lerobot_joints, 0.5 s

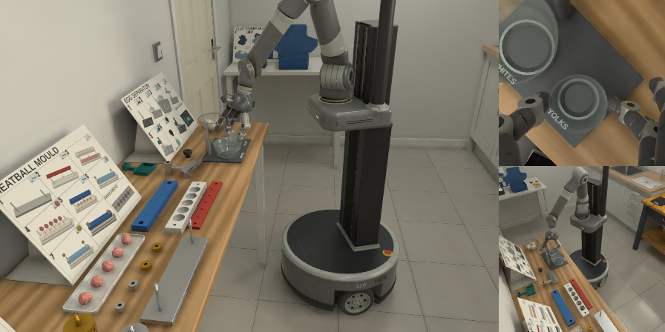R joints -49 22 -55 135 58 33 -3, 513 28 913, 31 14 -94, 41 -91 0, 69, tips 0 -52 176, 30 95 177, 0 40 178, -30 95 177. Torso joints 733. Base. Camera 661 1611 1556, -12 -89 -45, -99 15 -5
{"j1.pos": -49.0, "j2.pos": 21.6, "j3.pos": -55.3, "j4.pos": 135.2, "j5.pos": 57.7, "j6.pos": 33.4, "j7.pos": -2.7, "grip.pos": 45, "thumb_x.pos": 0.0, "thumb_y.pos": -52.2, "thumb_z.pos": 175.8, "index_x.pos": 30.3, "index_y.pos": 94.8, "index_z.pos": 176.6, "middle_x.pos": 0.0, "middle_y.pos": 40.3, "middle_z.pos": 178.5, "ring_x.pos": -30.3, "ring_y.pos": 94.7, "ring_z.pos": 176.6, "t1.pos": 733.3, "forward.pos": 0.0, "left.pos": 0.0, "turn_left.pos": 0.0}

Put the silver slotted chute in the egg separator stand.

{"j1.pos": -52.5, "j2.pos": 19.3, "j3.pos": -59.0, "j4.pos": 134.8, "j5.pos": 51.6, "j6.pos": 34.2, "j7.pos": 2.4, "grip.pos": 54, "thumb_x.pos": 0.0, "thumb_y.pos": -53.3, "thumb_z.pos": 175.8, "index_x.pos": 30.3, "index_y.pos": 122.4, "index_z.pos": 158.8, "middle_x.pos": 0.0, "middle_y.pos": 52.3, "middle_z.pos": 178.5, "ring_x.pos": -30.3, "ring_y.pos": 122.3, "ring_z.pos": 158.8, "t1.pos": 733.4, "forward.pos": 0.0, "left.pos": 0.0, "turn_left.pos": 0.0}
